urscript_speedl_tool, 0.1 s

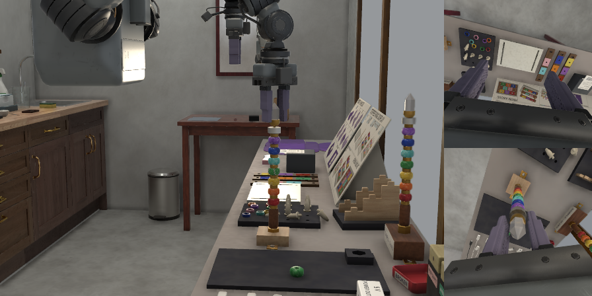R 123 137 1348, 0 100 0, 87 0 49, 33. L 40 8 1782, 0 100 0, 9 0 100, 94. Base. Camera 1242, 0 15 99, 100 0 0

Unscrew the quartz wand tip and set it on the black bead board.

speedl(in_tool([-0.003, 0.000, 0.005, 0.00, 0.00, 2.09]), a=5) # right
rq_move(165) # right
speedl(in_tool([0.000, 0.000, 0.000, 0.00, 0.00, 0.00]), a=5) # left
rq_move(0) # left
set_base([0.000, 0.000, 0.00])
